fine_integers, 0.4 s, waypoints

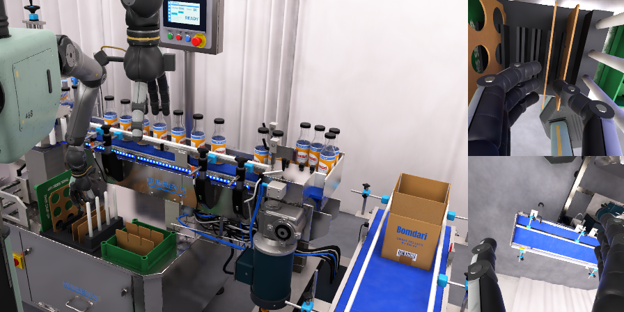R 446 -189 839, 0 0 -100, 0 100 0, 126, tips 0 -75 145, 23 74 147, 0 74 147, -23 74 147. L -36 613 158, 0 15 -99, 93 -36 -5, 15, tips 0 17 144, 23 -15 147, 0 -15 147, -23 -15 147. Base. Camera 660 -1035 1146, -4 91 -40, 100 6 4
44629,-18930,83929,-1,31404,72,12610,0,-7530,14509,2303,7362,14674,0,7362,14674,-2303,7362,14674,-3637,61325,15846,-24864,-17057,-1321,1507,0,1732,14443,2303,-1518,14662,0,-1545,14675,-2303,-1539,14665,0,0,0

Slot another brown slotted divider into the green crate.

44616,-18957,83963,1,31392,85,12610,0,-7528,14510,2303,7360,14675,0,7360,14675,-2303,7360,14675,-3034,62454,13313,-25199,-16568,-1357,1550,0,1670,14435,2303,-1421,14659,0,-1449,14673,-2303,-1443,14662,-1,0,-6
